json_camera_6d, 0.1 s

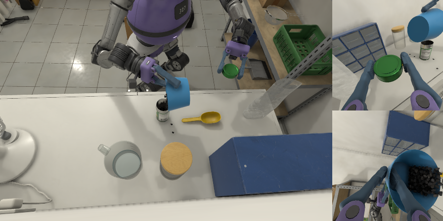R 31 -84 593, 88 47 -8, -11 37 92, 3. L 249 -150 697, -33 91 -25, -94 -32 10, 63. Camera 742, 5 -45 -89
{"right": {"position": [0.031, -0.084, 0.593], "rotation": [-0.462, 0.803, -0.377, -0.110, 0.369, 0.923], "gripper": 0.003}, "left": {"position": [0.249, -0.150, 0.697], "rotation": [-0.016, -0.266, -0.964, -0.942, -0.318, 0.104], "gripper": 0.063}}

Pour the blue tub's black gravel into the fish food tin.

{"right": {"position": [0.031, -0.085, 0.593], "rotation": [-0.462, 0.803, -0.377, -0.109, 0.370, 0.923], "gripper": 0.000}, "left": {"position": [0.249, -0.150, 0.697], "rotation": [-0.016, -0.266, -0.964, -0.943, -0.318, 0.103], "gripper": 0.054}}
